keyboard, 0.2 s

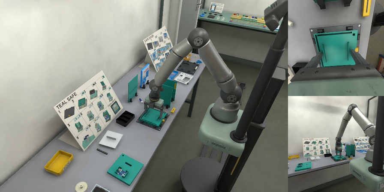R 89 947 1048, 0 100 0, 89 0 -46, 97. Camera 989, 2 61 79, 100 -3 0

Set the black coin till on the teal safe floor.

> a14 r20 s2
